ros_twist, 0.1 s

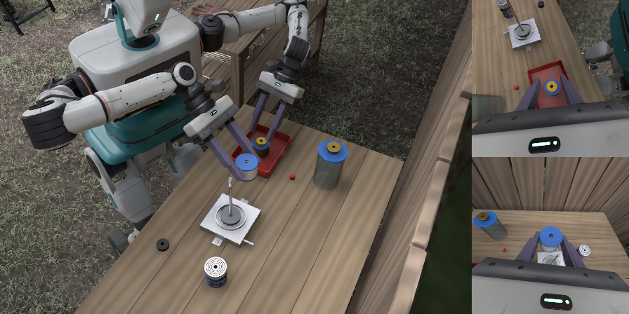R 507 -4 1025, 74 14 -65, 19 -98 0, 53. L 350 193 897, 10 -57 -82, -98 -18 0, 52. Base. Camera 1009 -464 1819, -51 43 -74, 65 76 0

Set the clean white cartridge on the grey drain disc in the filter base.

right_twist: {linear: {x: -0.056, y: -0.095, z: 0.024}, angular: {x: 0.01, y: 0.03, z: -0.09}}
right_gripper: {position: 0.050}
left_twist: {linear: {x: 0.000, y: 0.000, z: 0.000}, angular: {x: 0.00, y: 0.00, z: 0.00}}
left_gripper: {position: 0.052}
cmd_vel: {linear: {x: 0.000, y: 0.000}, angular: {z: 0.00}}
